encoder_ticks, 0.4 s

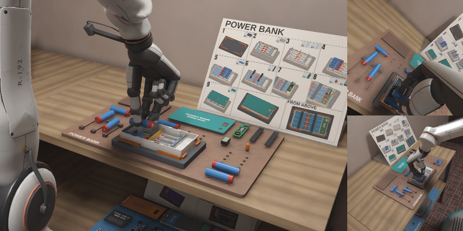R joints -3 3 114 -27 52 6, 551 5 80, -31 -4 -95, 94 -19 -30, 12, tips 21 49 176, 33 82 178, 9 83 177, -14 60 80, -31 60 72. Torso joints 386. Camera -298 -366 527, 86 29 -43, 34 -94 4
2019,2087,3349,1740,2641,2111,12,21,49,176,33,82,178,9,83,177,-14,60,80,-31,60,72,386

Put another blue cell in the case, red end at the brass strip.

2019,2091,3347,1737,2648,2107,0,23,66,171,32,74,175,8,75,174,-15,60,80,-31,60,72,386
